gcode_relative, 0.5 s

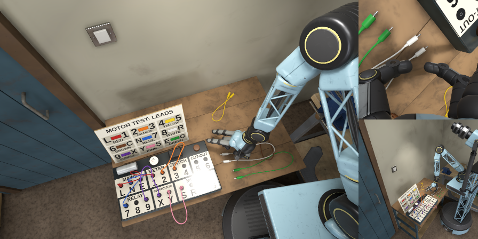R 407 245 65, 1 28 -96, 65 73 22, 22, tips 0 -24 158, 30 124 157, 0 22 160, -30 125 157. Camera 108 483 1172, 42 0 -91, -14 -99 -6

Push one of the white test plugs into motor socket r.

G91 G1 X-3.9 Y9.5 Z-0.4 A-3.4 B-8.8 C42.5 S22.2
